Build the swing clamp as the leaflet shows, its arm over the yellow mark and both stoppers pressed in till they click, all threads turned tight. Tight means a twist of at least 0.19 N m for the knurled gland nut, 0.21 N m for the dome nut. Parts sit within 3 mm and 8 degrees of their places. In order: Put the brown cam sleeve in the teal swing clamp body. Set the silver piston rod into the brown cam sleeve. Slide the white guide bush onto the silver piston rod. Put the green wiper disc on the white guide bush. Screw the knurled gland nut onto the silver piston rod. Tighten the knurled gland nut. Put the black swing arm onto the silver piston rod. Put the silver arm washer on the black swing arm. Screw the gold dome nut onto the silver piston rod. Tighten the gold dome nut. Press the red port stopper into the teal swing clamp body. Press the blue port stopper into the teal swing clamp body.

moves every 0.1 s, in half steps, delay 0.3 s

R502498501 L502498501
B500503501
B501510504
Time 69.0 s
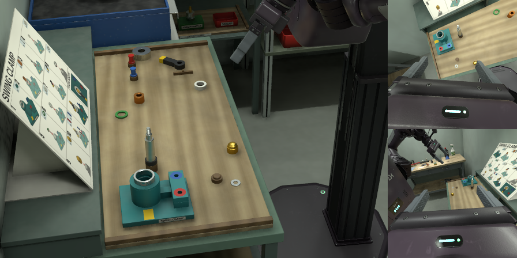C536 R501661667507517402401509494110e558681775 L523670548444582488520528594110e631636539

R503500497 B502519508
B503528513
L503504488 B503537516
R504498491 B503545519
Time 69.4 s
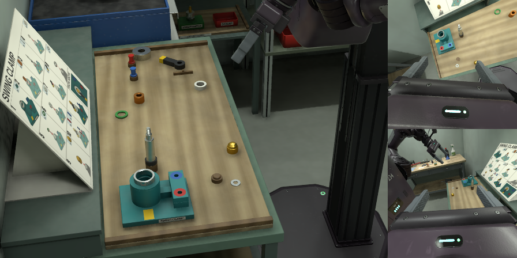C536 R501661665508517402401509494110e557681773 L523669546444582487519528594110e631635537

B504551522
B504555524
B504559526
B504561527
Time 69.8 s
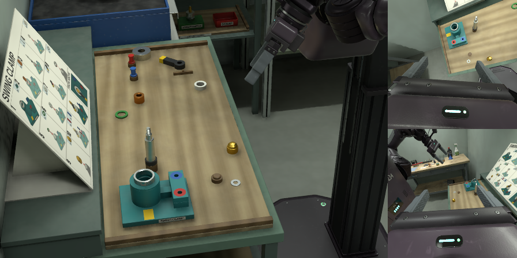C536 R501661641513517402401509488110e552680756 L529670523445582484514528595110e637636523

B504562527
B504561526
B504558525
B504554524
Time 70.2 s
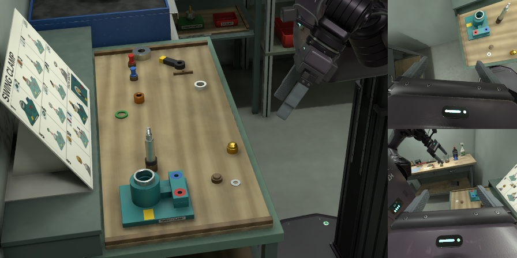C536 R504661602522517404403509479110e543681718 L543670488447582479506528596110e651636495

B504549521
B504542518
B503535515
B502526512
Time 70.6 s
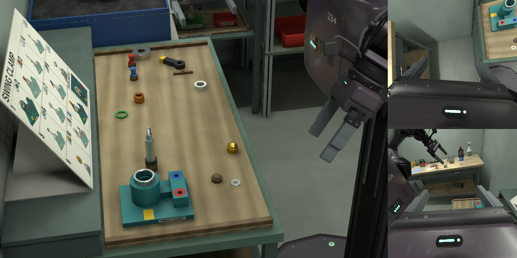C536 R509661570529518406404509472110e540681690 L556670459448582476499527596110e663636476

B502517507
B501508503
hold
hold
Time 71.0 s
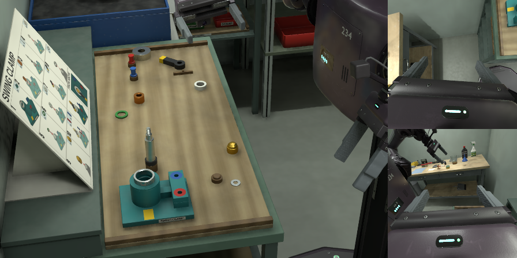C536 R512660555532518407405509469110e538681675 L563670446449582474495527596110e670635466

hold
hold
hold
E495500
